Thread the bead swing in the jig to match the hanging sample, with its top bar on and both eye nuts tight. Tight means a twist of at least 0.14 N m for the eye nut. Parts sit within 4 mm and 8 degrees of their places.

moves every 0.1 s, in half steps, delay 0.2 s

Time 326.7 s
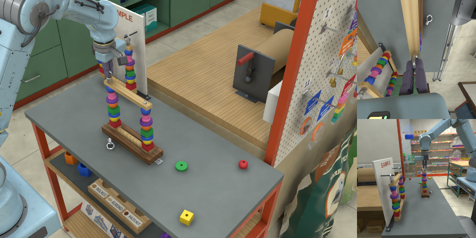C541 R446678511500600500430500429005e417589446

R497500503500604500500
R499500504500604502500
R499500504500604502500
R501500504500604500500
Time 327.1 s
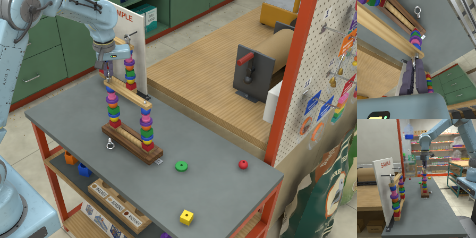C541 R446678512500600500400500499005e412589448

R500500502500604500500
R500500502500604500500
R500500502498604502500
R501500504498604502500
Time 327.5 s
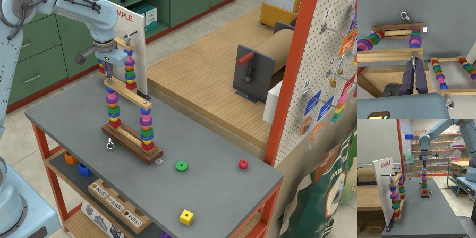C541 R446678512500600500429500570005e407589451

R502500502500604500500
R502500502500604500500
R502500500500604502500
R502500500500604502500
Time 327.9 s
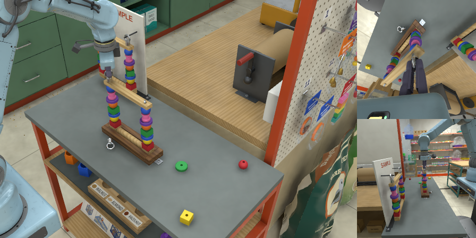C541 R446678513500600500499500600005e403590455

R500500500500604500500
R500500500500602500500
R502500498500604500500
R502500498500604502500
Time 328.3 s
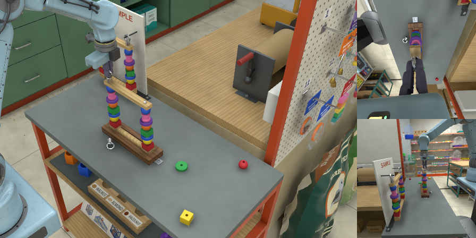C541 R447678513500600500570500572005e397591459

R502500498500598502500
R500500498500584500500
R500500498500570500500
R500500498500560500500
